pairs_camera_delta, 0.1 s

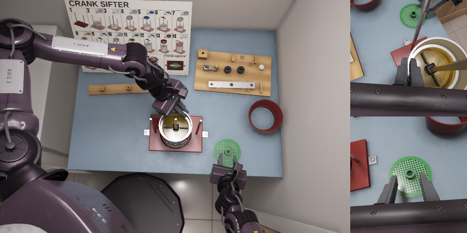R 188 150 1051, 14 -50 85, 98 20 -5, 40. L 30 -14 990, 49 49 72, -53 83 -20, 4. Base. Camera 1109, 0 -24 -97

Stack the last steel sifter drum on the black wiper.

R: position x=+1 y=-1 z=+3 | L: position x=+0 y=+0 z=+0 rotation rx=-0.1 ry=+0.1 rz=+0.3 grip=-3 | base forward=+0 left=+0 turn_left=+0.0
